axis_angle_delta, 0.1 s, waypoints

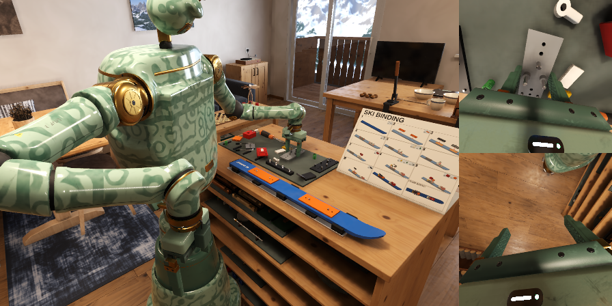R 282 -371 175, 1 0 -100, -1 100 0, 110. L 337 536 31, 0 0 -100, -90 44 0, 53. Base. Camera 534 -732 653, -35 83 -44, 93 37 -4

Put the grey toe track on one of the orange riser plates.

right position: -0.1 0.0 0.1; rotation: 0.14 0.82 -0.56 0.8
left position: 0.2 -0.6 3.0; rotation: -0.95 0.23 -0.19 0.2; gripper: 4.3
base: 0.0 0.0 0.0
